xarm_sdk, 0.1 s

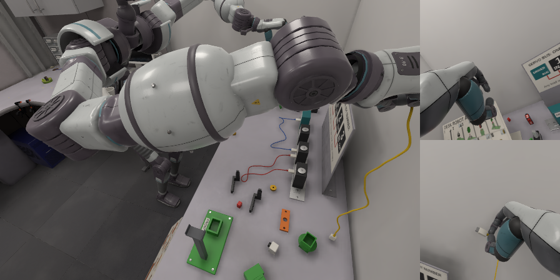R 1005 -358 1264, 38 52 -76, 90 -1 44, 0, tips 24 48 133, 28 66 135, 9 55 82. L 741 357 1120, 57 8 -82, -81 -11 -58, 8, tips 24 -38 133, 26 -78 135, 8 -54 93. Base. Camera 814 -751 1483, -34 66 -67, 92 37 -11
right.set_servo_cartesian([1005.0, -357.8, 1264.4, 150.0, -28.0, 104.6])
right.set_gripper_position(0)
right.move_thumb(24.2, 47.8, 133.3)
right.move_index(28.0, 65.9, 135.2)
right.move_middle(8.6, 55.5, 81.7)
left.set_servo_cartesian([741.1, 357.0, 1120.1, -144.7, 0.1, -82.6])
left.set_gripper_position(55)
left.move_thumb(24.5, -38.1, 133.1)
left.move_index(26.5, -78.2, 134.9)
left.move_middle(8.1, -54.2, 92.6)
base.move(0.0, 0.0, 0.0)

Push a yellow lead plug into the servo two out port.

right.set_servo_cartesian([1005.1, -362.9, 1273.4, 150.0, -28.0, 104.6])
right.move_thumb(24.9, 51.0, 131.7)
right.move_index(28.6, 62.5, 133.5)
right.move_middle(8.6, 55.5, 81.6)
left.set_servo_cartesian([741.1, 357.3, 1120.2, -144.7, 0.1, -82.6])
left.set_gripper_position(54)
left.move_thumb(24.6, -38.6, 133.0)
left.move_index(26.4, -77.8, 134.9)
left.move_middle(8.1, -54.8, 92.0)
base.move(0.1, 0.0, 0.0)
